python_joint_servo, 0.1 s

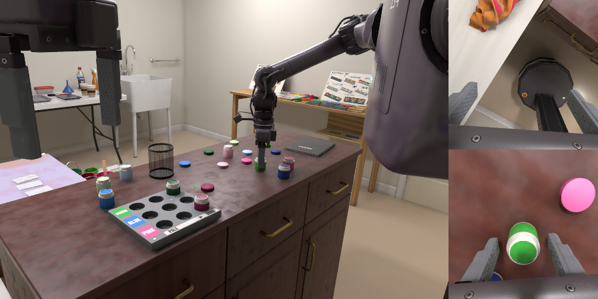R joints 98 85 -126 87 -62 2 82, 369 -542 37, 0 0 -100, 17 -98 0, 60. L joints -31 139 44 110 -75 38 146, 451 243 342, 0 0 -100, 0 -100 0, 110. Torso joints 843. Base. Camera 229 509 429, 24 -92 -32, -97 -26 3
right.servo_j([1.713, 1.491, -2.199, 1.525, -1.082, 0.029, 1.434])
right.gripper.move(0.060)
left.servo_j([-0.538, 2.421, 0.763, 1.915, -1.317, 0.660, 2.541])
left.gripper.move(0.110)
torso.move(0.843)
base.move(0.000, 0.000, 0.000)

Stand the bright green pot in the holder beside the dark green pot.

right.servo_j([1.705, 1.483, -2.202, 1.519, -1.071, 0.030, 1.437])
right.gripper.move(0.020)
